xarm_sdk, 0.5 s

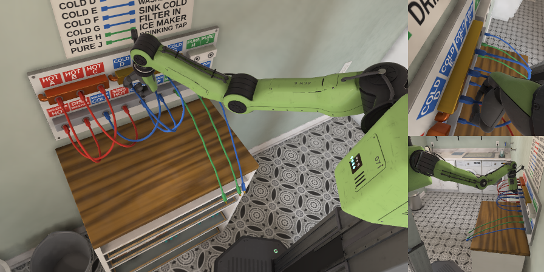R 691 -362 1145, 67 4 -75, -68 -37 -63, 1, tips 17 35 106, 19 58 107, 6 43 69, -10 40 62. Base. Camera 491 351 1904, -6 -60 -80, -99 -8 13
arm.set_servo_cartesian([691.3, -362.3, 1145.1, -139.8, -12.6, -72.0])
arm.set_gripper_position(9)
arm.move_thumb(17.2, 34.8, 106.0)
arm.move_index(18.6, 58.4, 106.9)
arm.move_middle(6.3, 43.3, 69.1)
arm.move_ring(-10.1, 40.0, 61.8)
base.move(0.0, 0.0, 0.0)

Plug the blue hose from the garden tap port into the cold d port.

arm.set_servo_cartesian([689.2, -362.1, 1146.9, -140.0, -12.6, -71.8])
arm.set_gripper_position(102)
arm.move_thumb(17.5, 29.3, 106.4)
arm.move_index(17.1, 67.0, 107.6)
arm.move_middle(6.3, 43.6, 73.7)
arm.move_ring(-10.1, 40.0, 65.3)
base.move(-0.2, 0.0, 0.1)
